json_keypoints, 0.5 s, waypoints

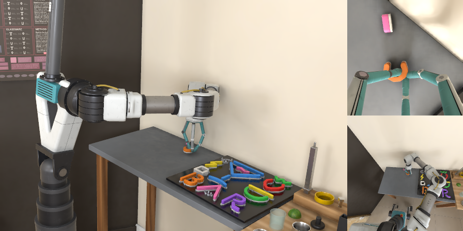R 650 -143 21, 0 -1 -100, 12 -99 1, 6, tips 0 -13 199, 3 6 199, -6 5 199. Base. Camera -766 -1399 833, 67 66 -32, 71 -70 5
{"arm": {"points": [650.1, -142.3, 140.7, 648.7, -130.0, 20.6, 651.8, -155.8, 20.8], "thumb": [0.0, -13.2, 199.3], "index": [3.4, 5.8, 198.6], "middle": [-6.2, 5.3, 198.5]}, "base": [0.0, 0.0, 0.000]}

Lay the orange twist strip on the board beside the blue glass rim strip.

{"arm": {"points": [643.7, -178.0, 190.7, 649.5, -164.0, 70.7, 637.3, -192.7, 70.8], "thumb": [0.0, 5.9, 192.7], "index": [-11.4, -11.4, 189.6], "middle": [9.8, -8.7, 189.5]}}
